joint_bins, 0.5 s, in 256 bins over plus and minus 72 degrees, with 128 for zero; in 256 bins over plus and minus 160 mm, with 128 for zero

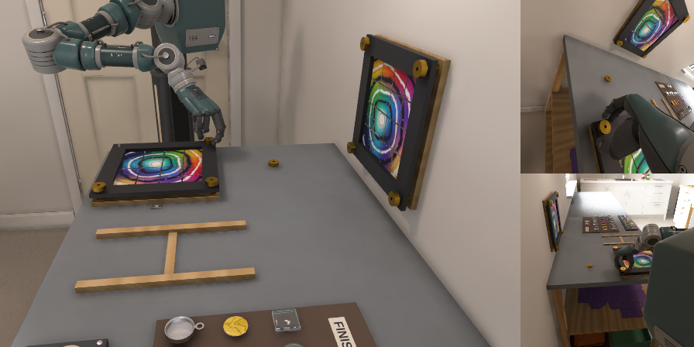R joints 38 73 -52 126 48 -59 41, 466 -219 47, 1 0 -100, 97 26 1, 36, tips 15 23 124, 25 74 125, 6 75 125, -10 42 58, -21 39 54. Torso joints 660. Base. Camera 1305 -776 452, -66 59 -46, 66 75 2

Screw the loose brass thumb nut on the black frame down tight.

133 131 125 115 171 145 60 96 128 128 128 128 128 128 128 126 128 128 128 131 129 128 130 128 128 128 128
